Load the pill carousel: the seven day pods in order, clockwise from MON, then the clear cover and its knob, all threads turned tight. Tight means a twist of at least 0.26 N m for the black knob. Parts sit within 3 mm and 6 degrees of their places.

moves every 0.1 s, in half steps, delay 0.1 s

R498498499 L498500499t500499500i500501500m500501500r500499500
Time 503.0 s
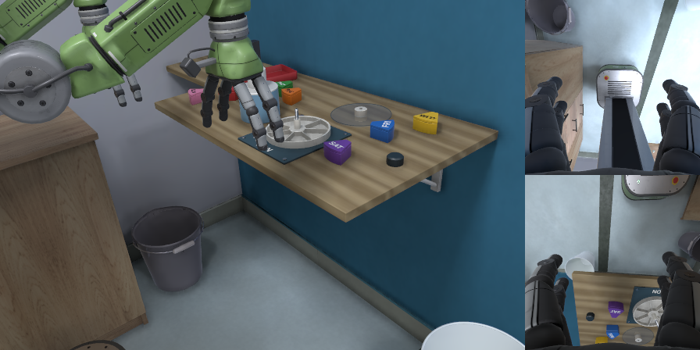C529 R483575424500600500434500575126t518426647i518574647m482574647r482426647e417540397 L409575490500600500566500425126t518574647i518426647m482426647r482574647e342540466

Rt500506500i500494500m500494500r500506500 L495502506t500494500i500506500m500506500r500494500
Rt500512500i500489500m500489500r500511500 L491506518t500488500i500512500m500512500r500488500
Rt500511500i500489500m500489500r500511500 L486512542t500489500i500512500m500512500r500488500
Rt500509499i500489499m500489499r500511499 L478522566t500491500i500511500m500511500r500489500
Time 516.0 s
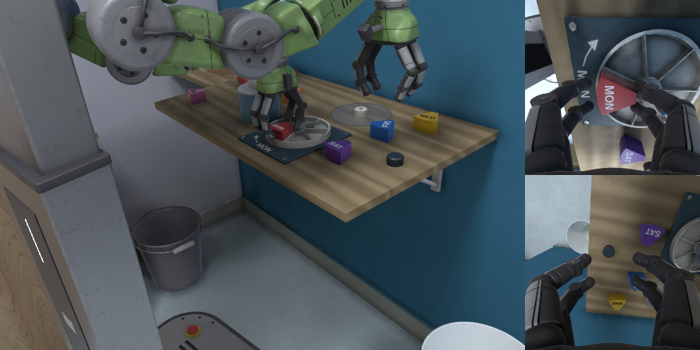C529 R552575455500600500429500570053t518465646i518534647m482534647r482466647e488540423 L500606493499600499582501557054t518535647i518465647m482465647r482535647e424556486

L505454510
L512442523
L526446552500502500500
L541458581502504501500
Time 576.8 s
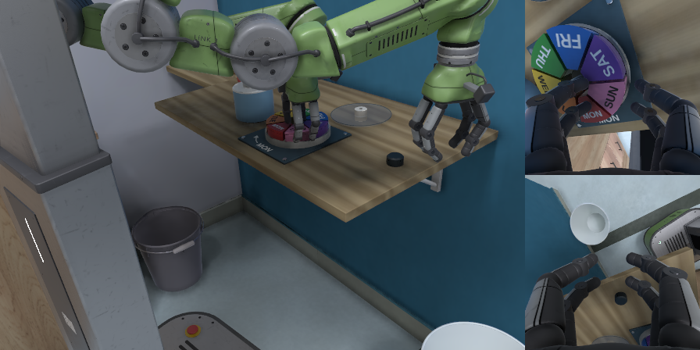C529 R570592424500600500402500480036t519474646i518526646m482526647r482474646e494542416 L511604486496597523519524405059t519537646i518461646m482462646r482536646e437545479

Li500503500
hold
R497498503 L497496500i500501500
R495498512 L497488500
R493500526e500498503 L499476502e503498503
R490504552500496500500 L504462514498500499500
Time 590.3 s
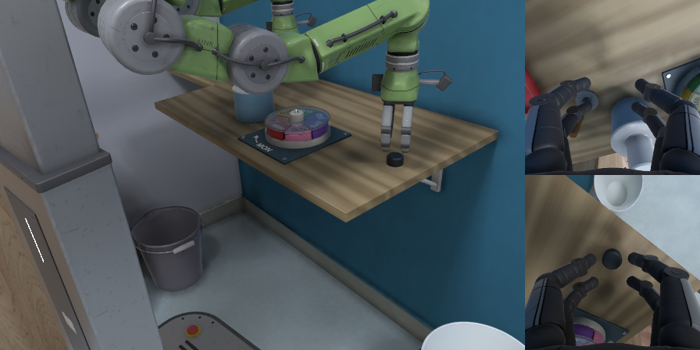C529 R558603457500600500468500405040t518472647i518528647m482528646r482471646e489546423 L508592560500600500519500402057t519537646i518463647m482463647r482536647e445533515

R497498500
hold
R497498500
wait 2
R497508500
R497520500t500503500i500497500m500498500r500502500
R500534500t500505500i500495500m500496500r500504500
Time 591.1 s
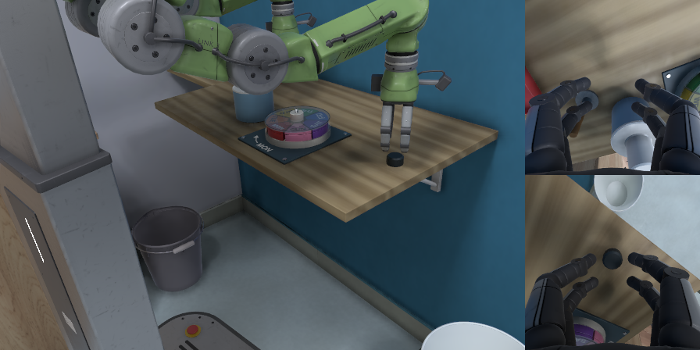C529 R558603457500600500468500405040t518472647i518528647m482528646r482471646e489546423 L508592560500600500519500402057t519537646i518463647m482463647r482536647e445533515

R500540500t500505500m500496500r500504500
R498532499t500505500i500495500m500496500r500504500
R496520499i500496500m500496500r500504500
R497508500m500496500r500504500
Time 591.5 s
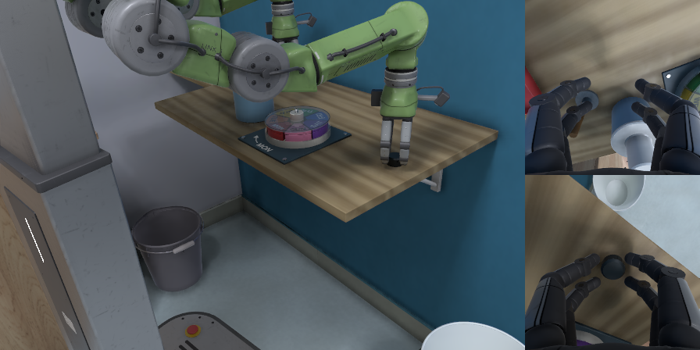C529 R558611457499600500468500405030t518477647i518523646m482524646r482475646e489549423 L508592560500600500519500402057t519537646i518463647m482463647r482536647e445533515

Rt500504499i500495499m500495499r500505499
Rt500501500i500499500m500499500r500501500
Rt500503499i500496499m500497499r500503499
R498498499t500506498i500491497m500491497r500509497
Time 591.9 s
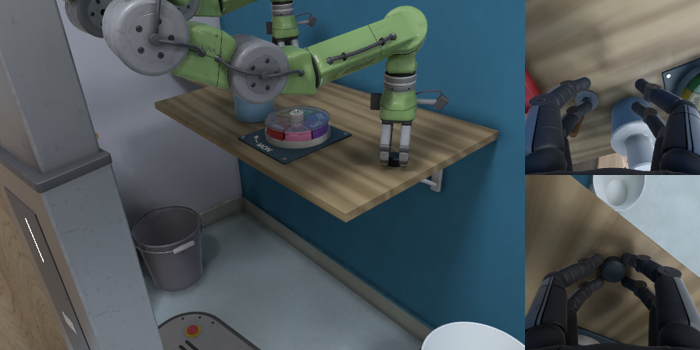C529 R558612458500600500468500405022t518481646i518519646m482520646r482480646e489550423 L508592560500600500519500402057t519537646i518463647m482463647r482536647e445533515

Rt500504501i500496501m500497501r500503501
Rt500503501i500498501m500498501r500502501
Rt500499500i500500501
Rt500505497i500491496m500491496r500508497
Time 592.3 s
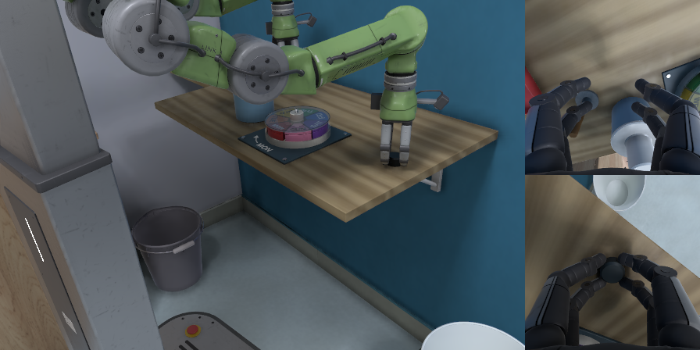C529 R558612457500600500468500405015t518485647i518515646m482516646r482483646e489550423 L508592560500600500519500402057t519537646i518463647m482463647r482536647e445533515

Rt500510495i500484492m500484493r500515493
Rt500511495i500484492m500484492r500516493
Rt500509496i500487494m500487494r500514494
Ri500488495m500488495
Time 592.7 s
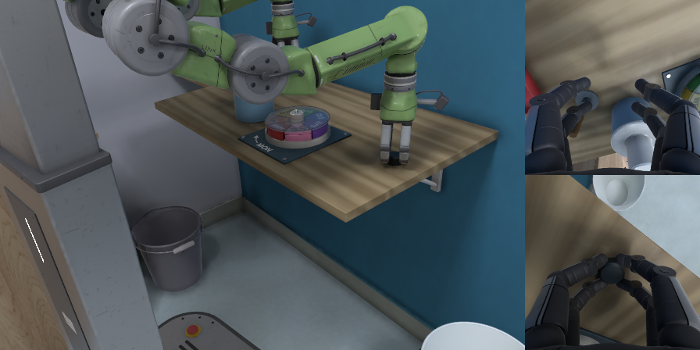C529 R558612457500600500468500405008t519487645i518511644m482512644r482486645e489550423 L508592560500600500519500402057t519537646i518463647m482463647r482536647e445533515

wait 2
R498486499
R496470502
R488450508500494500500
R476436519500486500500
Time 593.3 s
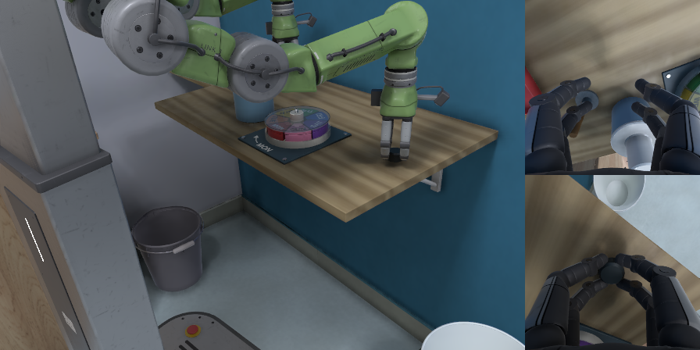C529 R558609458500600500468500405008t519487645i518511644m482512644r482486645e489549423 L508592560500600500519500402057t519537646i518463647m482463647r482536647e445533515

R455436540500464500500
R435446557500440500500e479480506
R427460563500422500500e481496507 Le502496501
R425472565499410502500e484504510 Le502494501
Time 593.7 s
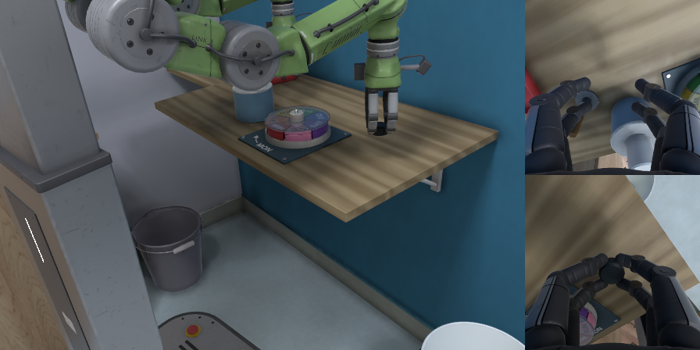C529 R549596466501600500495500400008t519487645i518511644m482512644r482486645e485544424 L508592560500600500519500402057t519537646i518463647m482463647r482536647e445532515

R428480565500404503500e488500511 Le502506501
R429482563502402501500
R429484563502402501500
R427484566502406501500
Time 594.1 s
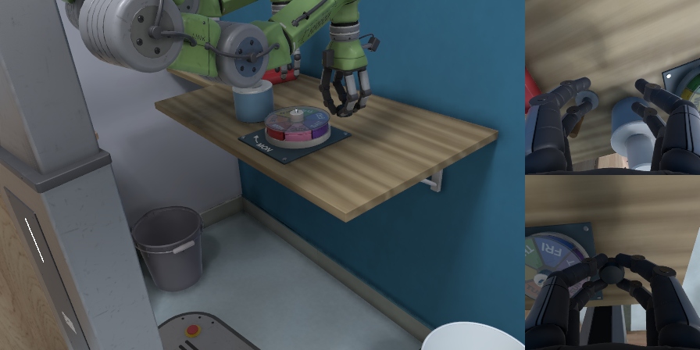C529 R534591480500600500561500421008t519487645i518511644m482512644r482486645e481543425 L508592560500600500519500402057t519537646i518463647m482463647r482536647e445533515

R423486568500418503500
R423488568502432501500
R433494559502454501500
R449504543502478501500
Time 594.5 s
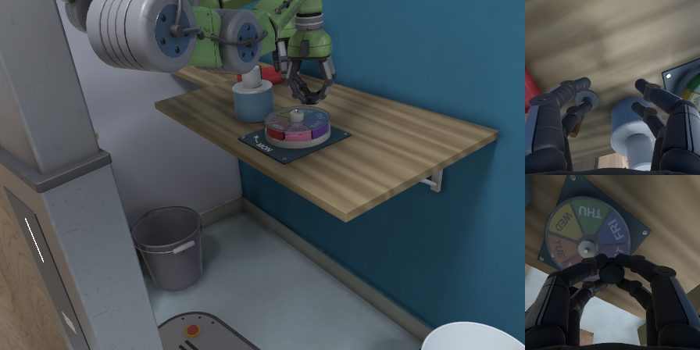C529 R517588495500600500596500473008t519487645i518511644m482512644r482486645e479540429 L508592560500600500519500402057t519537646i518463647m482463647r482536647e445533515

R472516523502492501500
R492524506r501513495
R500516497
R500504497
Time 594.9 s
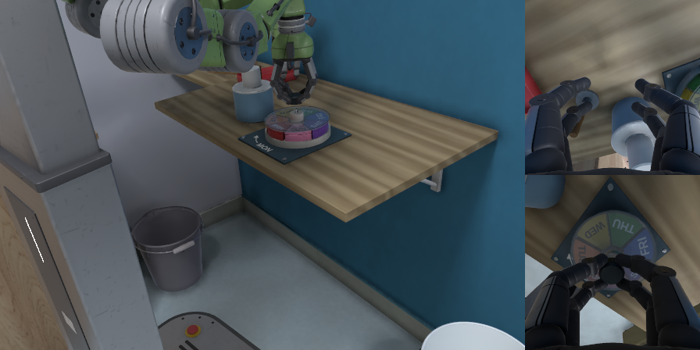C529 R511592501500600500599500483008t519487645i518511644m482512644r482486645e479541432 L508592560500600500519500402057t519537646i518463647m482463647r482536647e445533515

hold
hold
R500504497
R500510497
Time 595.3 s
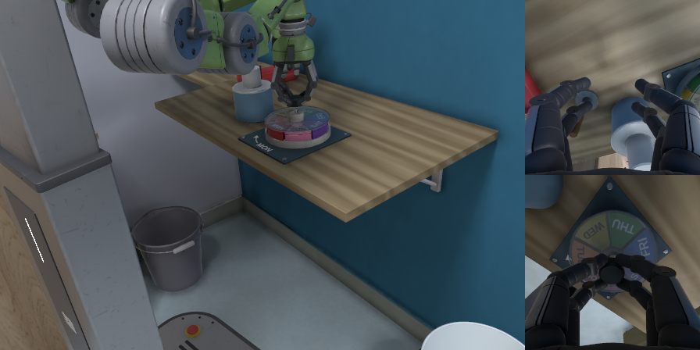C529 R511592501499600500599501483008t519487645i518511644m482512644r482486645e479541432 L508592560500600500519500402057t519537646i518463647m482463647r482536647e445533515

R500512497e500518503 Le502498501
R498512499
R498510499
R498508499t499509496i501488495m501488495r501512496
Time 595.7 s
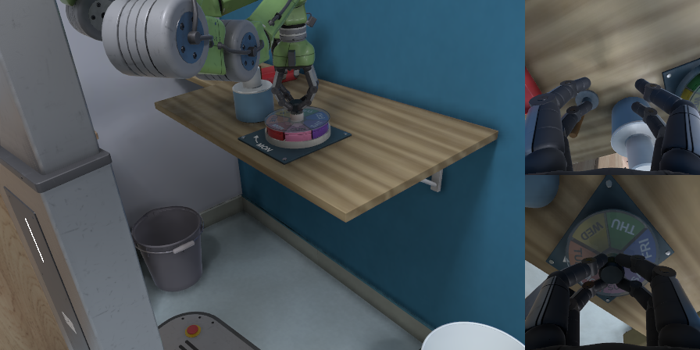C529 R511595501499600500599501483008t519487645i518511644m482512644r482486645e479544432 L508592560500600500519500402057t519537646i518463647m482463647r482536647e445533515

R498506499500500497500
hold
R498500499500500500500
hold
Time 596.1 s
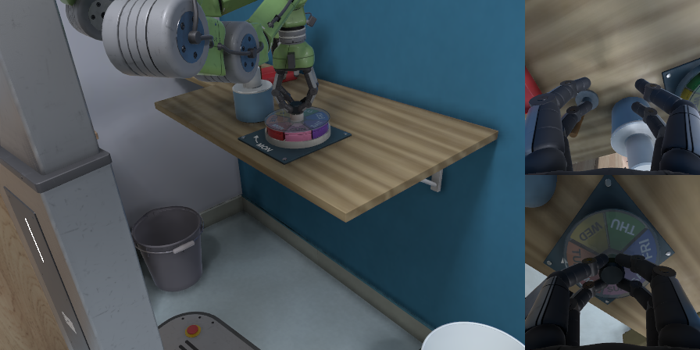C529 R511596501501600500599499483007t519488644i518511644m482512644r482486645e479545432 L508592560500600500519500402057t518537646i518463647m482463647r482536647e445533515

R498500499500504500500
R498500499500526500500
R497500500500552500500
R497500500501580498500
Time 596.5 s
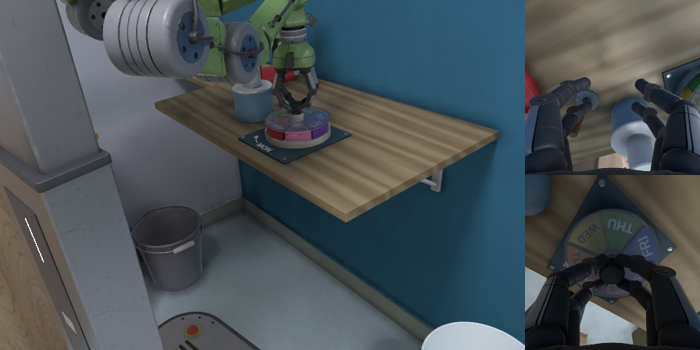C529 R511596501500600500595500470007t519488644i518511644m482512644r482486645e479545432 L508592560500600500519500402057t519537646i518463647m482463647r482536647e445533515

R497500500501602498500
R497500500500610500500i501488495m501487495r501511496
R497500500500610500500
R497500500500610500500i501487495m501487494r501511496
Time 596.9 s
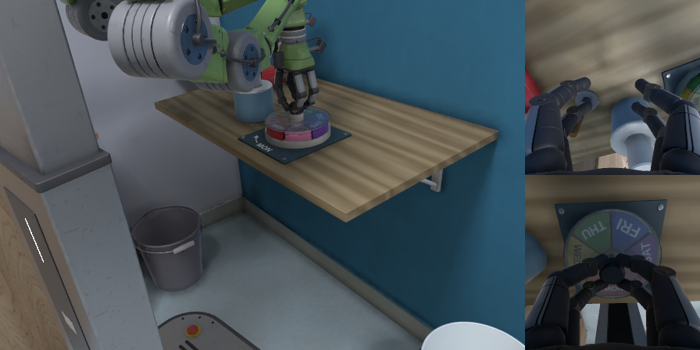C529 R511596501500600500548500412007t519488644i518511644m482513644r482487645e479549432 L508592560500600500519500402057t519537646i518463647m482463647r482536647e445533515

R497500500500612500500
R497500500500612500500
R499500502498612499500
R499500502498610499500
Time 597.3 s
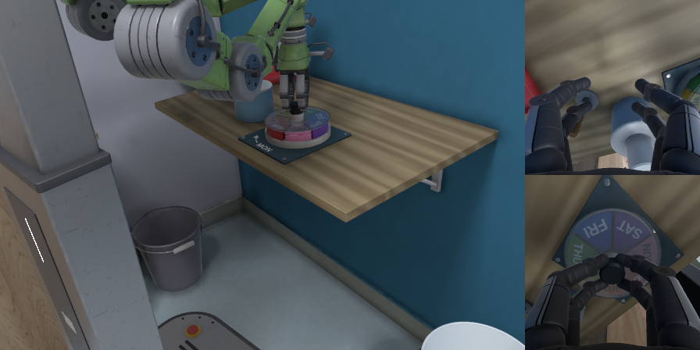C529 R511596501500600500467500406007t519488644i518511644m482513644r482487645e479553433 L508592560500600500519500402057t519537646i518463647m482463647r482536647e445533515

R499500502500610500500t499507497i501487494m501486494r501510496
R499500502500612500500e500506503
R499500502500612500500
R499500502500610500500e502500504
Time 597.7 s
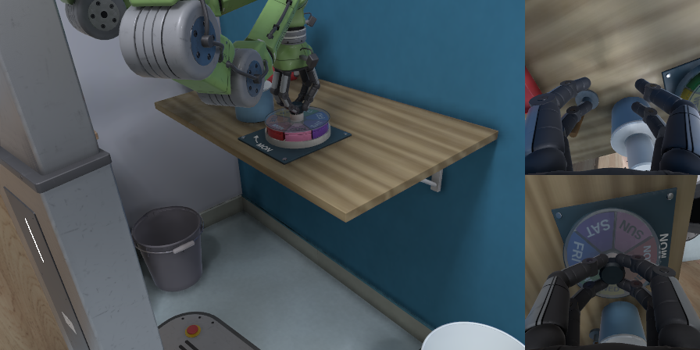C529 R511596501500600500408500462007t518488644i518511644m482513644r482487645e480556434 L508591560500600500519500402057t519537646i518463647m482463647r482536647e445532515

R499500502500610500500i501487494m501486494r501510497e502496501 Le502506501
R499500502500612500500
R500500500500612500500e502502504 Le502506501
R500500500500612500500e503498503
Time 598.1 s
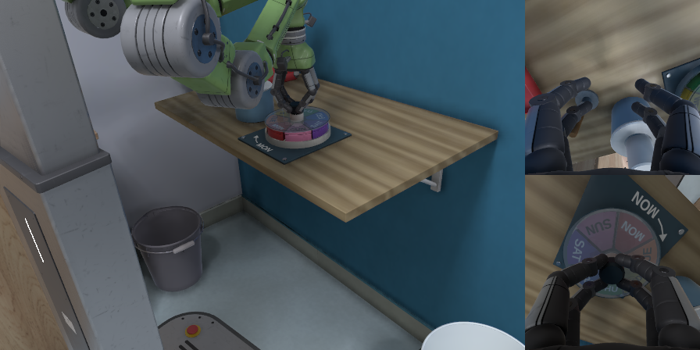C529 R510596501500600500410500544007t518487644i518511644m482512644r482486645e480557434 L508592560500600500519500402057t519537646i518463647m482463647r482536647e445533515

R500500500500610500500i501487494m501487494r501511496e503502505
R500500500500610500500e503502505
R500500500500612500500i501488494m501487494r501511496e503500503
R500500500500612500500e503498503
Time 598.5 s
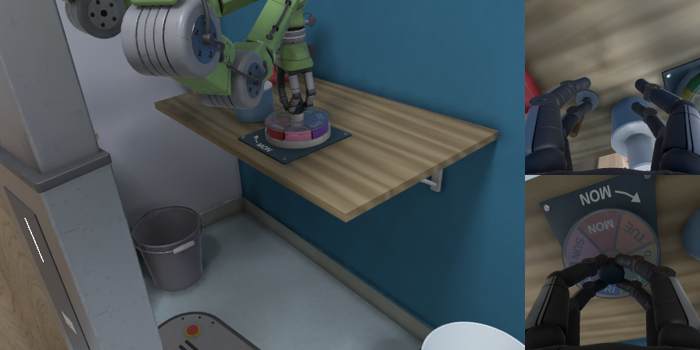C529 R511596501500600500473500596007t518487644i518511644m482512644r482486645e480557434 L508592560500600500519500402057t519537646i518463647m482463647r482536647e445534515

R500500497500610500500i501488494m501487494r501511496e502500501
R500500497500610500500i501488494m501488494r501511496e502502501
R498500499502612501500i501488494m501487494r501511496e502502501
R498500499502612501500i501488495m501487495r501511497
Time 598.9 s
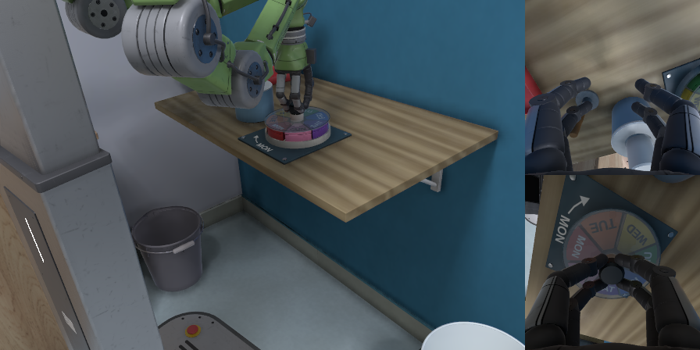C529 R511596501500600500554500584007t518487644i518511644m482512644r482486645e480557434 L508592560500600500519500402057t519537646i518463647m482463647r482536647e445534515

R498500499500606500500t500506497i501491496m501491496r501508497
R498500499500584500500t500502499i500497499m500497499r500503499
R497500497501558498500t500499500i500501500m500501500r500499500
R496500499501530498500t500499500i500501500m500501500r500499500
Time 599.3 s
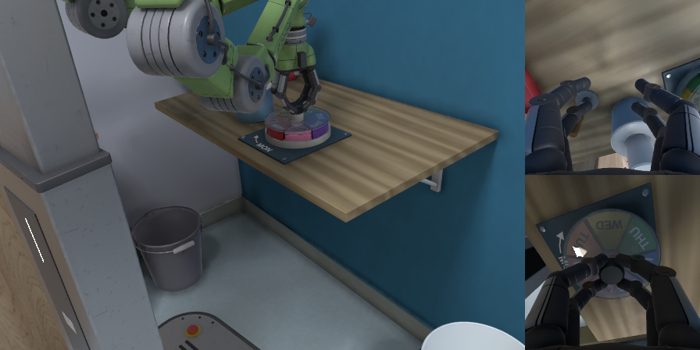C529 R511596501500600500596500529009t519487644i518511644m482513644r482485645e480559435 L508592560500600500519500402057t519537646i518463647m482463647r482536647e445534515

R497500500500510500500t500498500i500501500m500501500r500498500
Rt500497500i500501499m500501499r500497500
R498500499t500493500i500507500m500506500r500493500
Rt500491501i500511501m500509501r500491501
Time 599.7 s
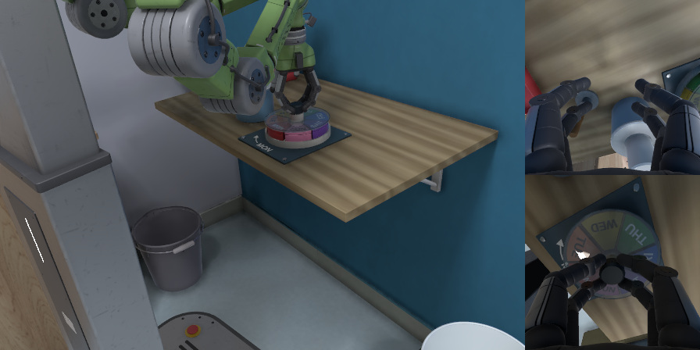C529 R511597501500600500598500520013t519484644i518513644m482515644r482483645e480560435 L508592560500600500519500402057t519537646i518463647m482463647r482536647e445534515

Rt500493502i500513503m500511503r500492502
R498498499500494500500i500507502m500507502r500496501
R498498499500474500500m500503501
R498500499500448500500
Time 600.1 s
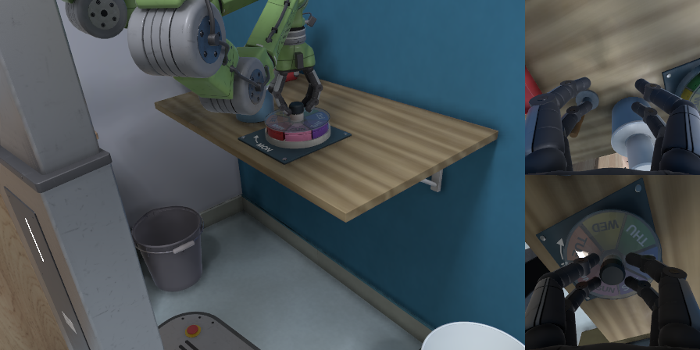C529 R511597501500600500597500525033t519476646i518525646m482525646r482475646e480560435 L508592560500600500519500402057t519537646i518463647m482463647r482536647e445534515

R498500499500420500500t500499500
R498498499500398500500
R498498499500390500500
R500500497500390500500
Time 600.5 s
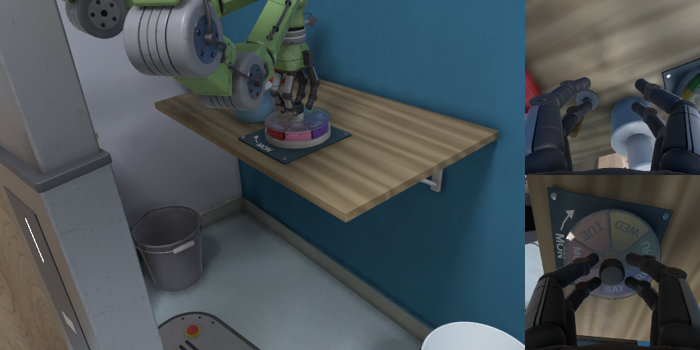C529 R511597501500600500562500579034t519475646i518525646m482525646r482475646e480558435 L508592560500600500519500402057t519537646i518463647m482463647r482536647e445534515

R500498497502390501500
R498498499502390501500
R498500499500390500500
R498498499500388500500
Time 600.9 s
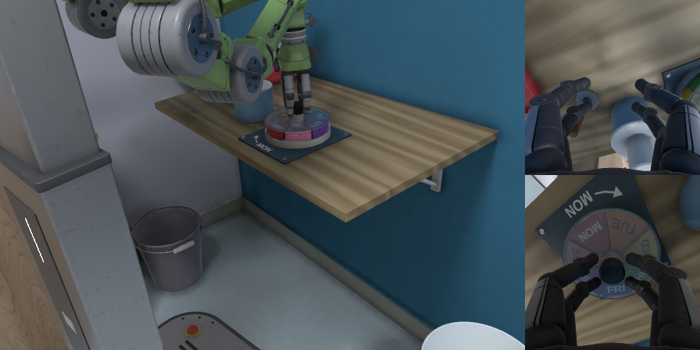C529 R511597501499600500483500598034t519475646i518525646m482525646r482475646e479554433 L508592560500600500519500402057t519537646i518463647m482463647r482536647e445534515

R498498499500388500500
R498498499501388498500
R498500499500390500500
R498500499500390500500
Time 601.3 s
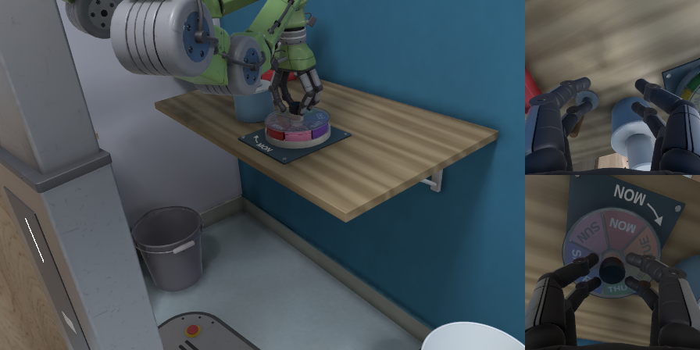C529 R511597501500600500414500552034t519475646i518525646m482525646r482475646e479551433 L508592560500600500519500402057t519537646i518463647m482463647r482536647e445534515

R498500499500388500500
R498498499500388500500
R498498499500390500500
R498500499500390500500
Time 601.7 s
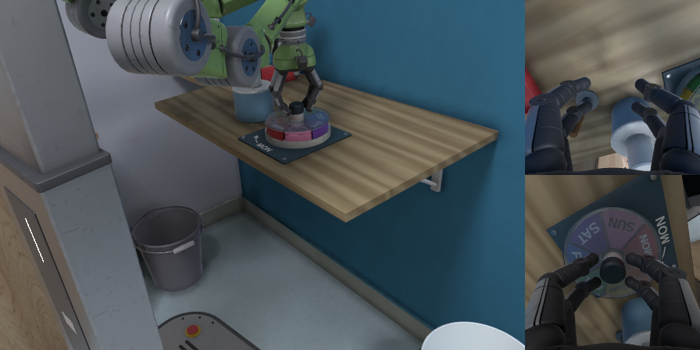C529 R511597501500600499405500470034t519475646i518525646m482525646r482475646e479547432 L508592560500600500519500402057t519537646i518463647m482463647r482536647e445534515

R498498499502390501500e500492500
R498498499502390501500
R498498499501388498500e500504500 Le502498501
R497500497501388498500t500502500i500498500m500498500r500502500
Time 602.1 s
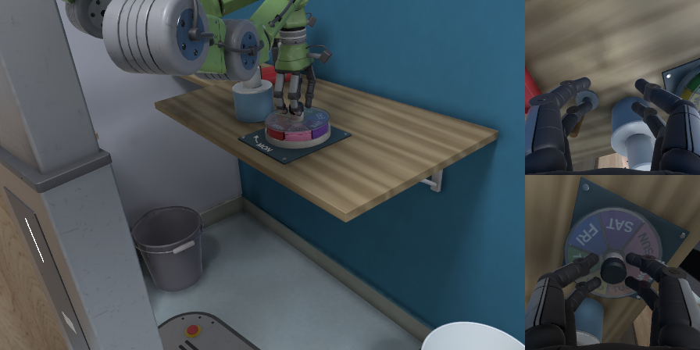C529 R511597501500600500459499409034t519475646i518525646m482525646r482475646e479544432 L508592560500600500519500402057t519537646i518463647m482463647r482536647e445534515

R497500497500388500500t500508500i500492500m500493500r500507500
R498498499500390500500t500506500i500495500m500495500r500505500
R500498497500390500500t500504499i500494499m500494499r500506499
R500498497500388500500t500501500i500499500m500499500r500501500
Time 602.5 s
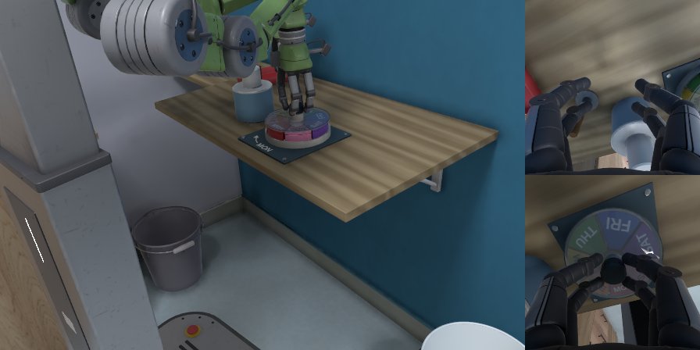C529 R511597501500600500541500409023t519481646i518520646m482520646r482480646e478543432 L508592560500600500519500402057t519537646i518463647m482463647r482536647e445534515

R498498499500388500500t500504501i500496501m500497501r500504501
R498500499500394500500t500503501i500497501m500497501r500503501
R498500499502416501500t500504500i500496500r500504500
R498498499502446501500t500503499i500496499m500496499r500504499
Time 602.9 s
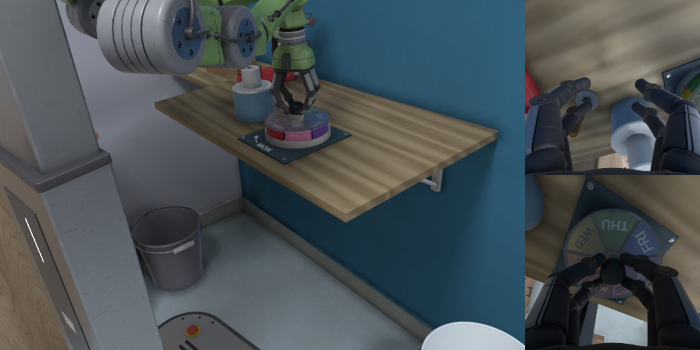C529 R511597501500600500594500467016t519484647i518517647m482517647r482484647e478539431 L508592560500600500519500402057t519537646i518463647m482463647r482536647e445534515

R498498499500494500500t500508497i500489496m500489496r500511496
R500498500500542500500i500489496
R500498500501580498500t499505498i500493497m500493497r500507497
R498498499501602498500i500494498m500494498
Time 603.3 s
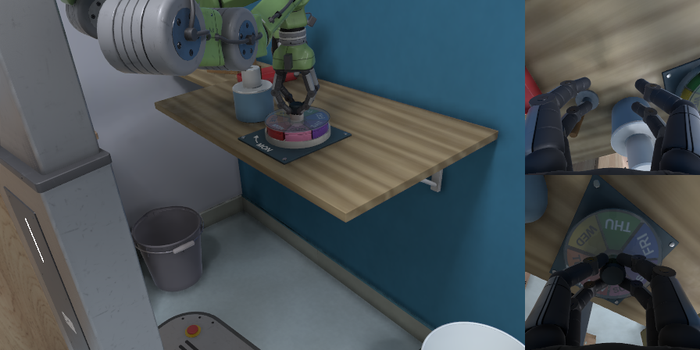C529 R511597501500600500591500460009t519488646i518513646m482514646r482486646e478540431 L508592560500600500519500402057t519537646i518463647m482463647r482536647e445534515

R498496499500610500500
R498496499500610500500r500507498
R498498499500610500500t500505498i500493497m500493497
R498498499500610500500
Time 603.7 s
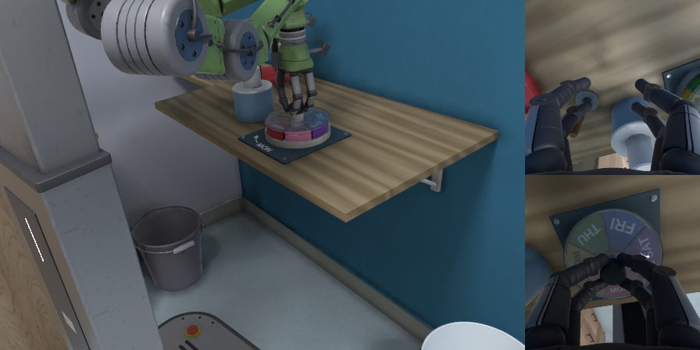C529 R511597501500600500532500405010t518488646i518514646m482515646r482486646e478544431 L508592560500600500519500402057t519537646i518463647m482463647r482536647e445534515

R498496499500610500500i500493498m500493498
R498496499498610499500t500504499m500494498
R497498500500612500500
R497498500500612500500i500494498m500495498r500506498
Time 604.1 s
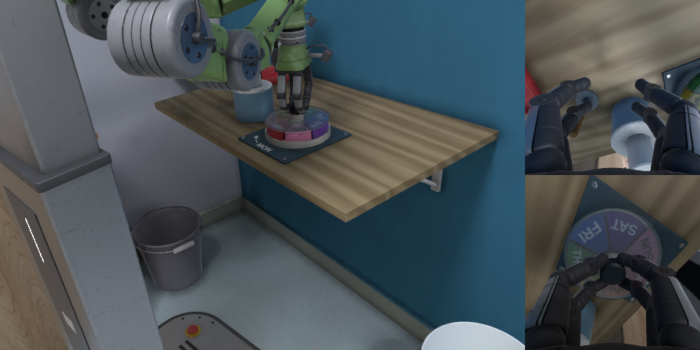C529 R511597501500600500451500413010t519488646i518514646m482514646r482487646e479548432 L508592560500600500519500402057t519537646i518463647m482463647r482536647e445534515

R498496499500610500500t499502499i500496498m500496499r500504499
R497498500500610500500t499501499i500497499m500498499r500503499
R497498500500610500500t499501500i500498499r500502499
R497496500500612500500i500498499m500499499r500501499
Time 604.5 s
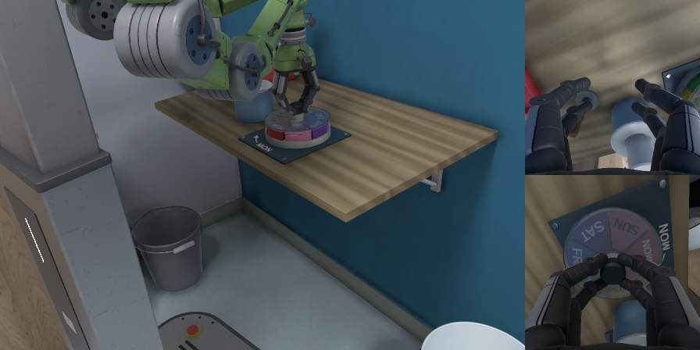C529 R511597501500600500402500479011t519487646i518514646m482515646r482486646e479553433 L508592560500600500519500402057t519537646i518463647m482463647r482536647e445534515

R497496500500612500500r500502499
R499498502500610500500
R499498502500610500500t500501499i500499499m500499500e505504507
R500496500500610500500i500499500r500502499e502496501
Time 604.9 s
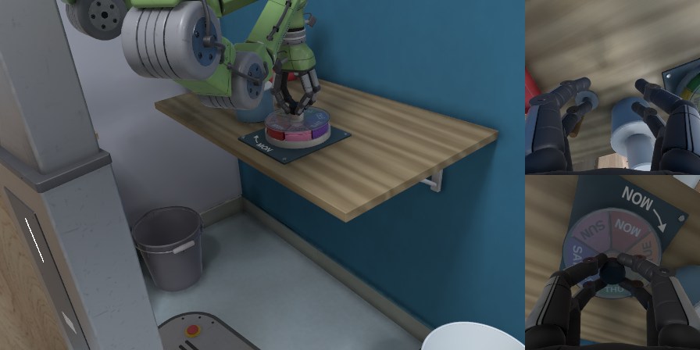C529 R511597501500600500419500559012t519487647i518514646m482515646r482485646e480557434 L508592560500600500519500402057t519537646i518463647m482463647r482536647e445534515

R500498500500610500500e502496501
R500498500500610500500t500504499i500496499m500497499r500504499
R498498499500610500500t500506498i500494498m500495499r500507498e502502504
R498498499500610500500m500494498r500508497e500494500 Le502500501
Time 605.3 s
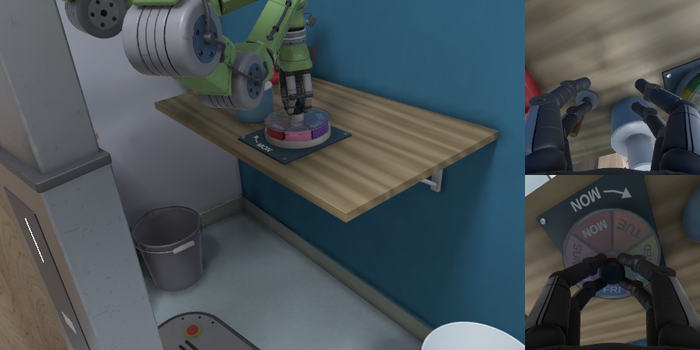C529 R511597501500600500490500600012t519486647i518514646m482515646r482485647e480557434 L508592560500600500519500402057t519537646i518463647m482463647r482536647e445533515

R498498499500610500500t499504498i500495498m500496499r500506498
R498498499501612498500t499503499i500497499m500498500r500505499
R498496499501612498500t499502499i500498499m500499500r500503499
R498496499500606500500t500501500i500499500m500499500r500502499
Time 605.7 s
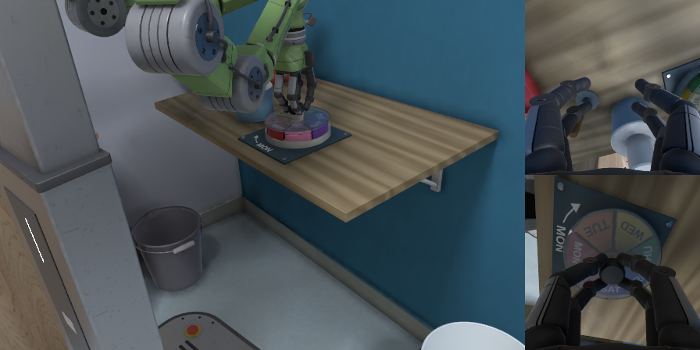C529 R511597501500600500568500573011t519487646i518514646m482514646r482486647e480559434 L508592560500600500519500402057t519537646i518463647m482463647r482536647e445533515

R500498500500584500500i500499500m500499500r500501500
R500498500500558500500t501500500i500500499m500500499r500500499
R497498500500530500500t500499500i500501500m500501500r500499500
R498498499500510500500t500498500i500502500m500502500r500499500
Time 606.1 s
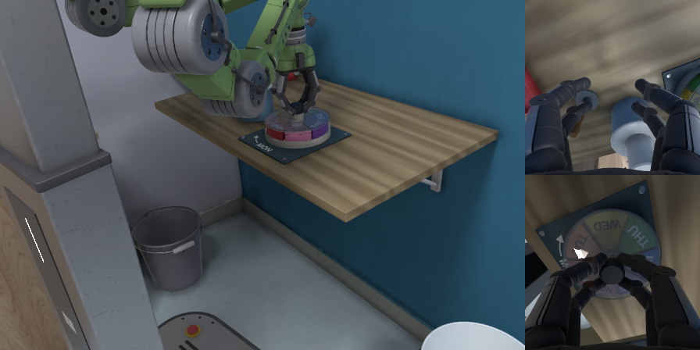C529 R511597501500600500597500526012t519486647i518514646m482515646r482484647e480562436 L508592560500600500519500402057t519537646i518463647m482463647r482536647e445533515

Rt500497500i500503500m500503500r500498500
Rt500494500i500506500m500506500r500494500
Rt499491499i500509500m500509500r500490499
Rm500507500
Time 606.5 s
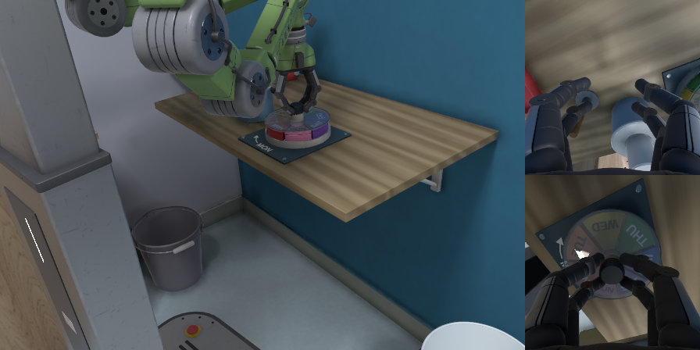C529 R511597501500600500597500524021t519481647i518518646m482519646r482481647e480562436 L508592560500600500519500402057t519537646i518463647m482463647r482536647e445533515

Rr500496500
R498500499500494500500t500499500
R498498499500474500500
R498498499500448500500
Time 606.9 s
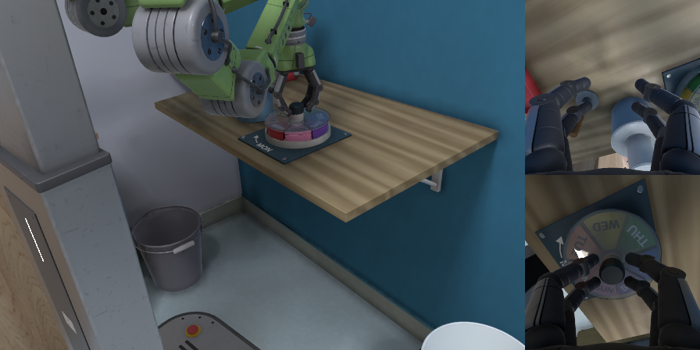C529 R511597501500600500596500528033t518475646i518525646m482524646r482474647e480562436 L508592560500600500519500402057t519537646i518463647m482463647r482536647e445533515

R498500499500420500500
R498498499500400500500
R498498499500390500500
R498498499502388501500
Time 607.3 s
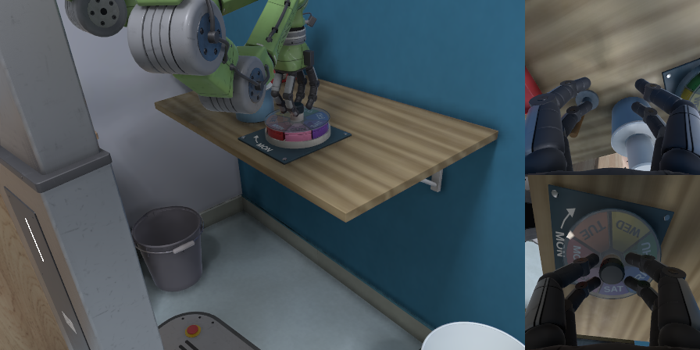C529 R511597501500600500560500580033t518476646i518525646m482525646r482475647e480559435 L508592560500600500519500402057t519537646i518463647m482463647r482536647e445533515

R498500499502390501500
R498500499500390500500
R498500499500388500500
R498498499500388500500
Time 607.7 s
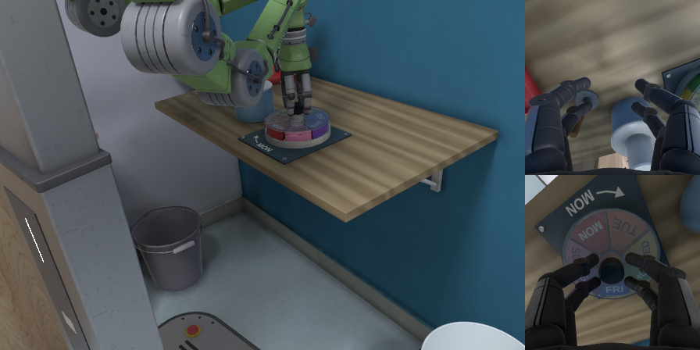C529 R511597501500600500479500598033t518476646i518525646m482525646r482475647e480556434 L508592560500600500519500402057t519537646i518463647m482463647r482536647e445533515

R498498499501390498500
R497498497500390500500
R498498499500390500500
R498500499500388500500
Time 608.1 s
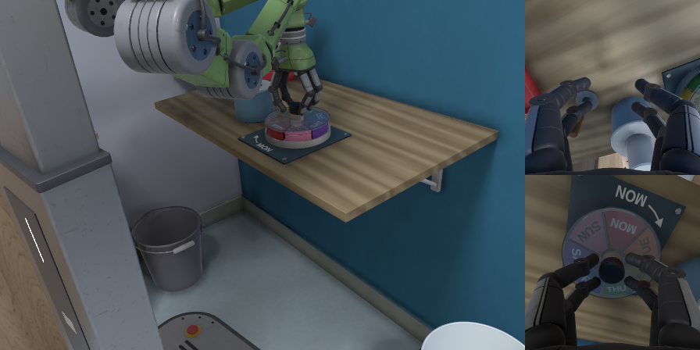C529 R511597501500600500413500549033t518476646i518525646m482525646r482475647e479552433 L508592560500600500519500402057t519537646i518463647m482463647r482536647e445533515

R500500497500390500500
R500498497500390500500
R498498499502388501500
R498500499500388500500
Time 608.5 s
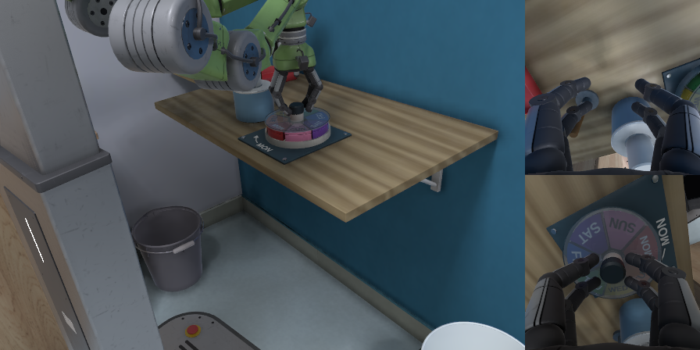C529 R511597501500600499406499467033t518476646i518525646m482525646r482475647e479549433 L508592560500600500519500402057t519537646i518463647m482463647r482536647e445533515

R498498499501390498500
R498498499501390498500
R498498499500390500500
R498498499500388500500t500502500i500498500m500498500r500503500e502492501
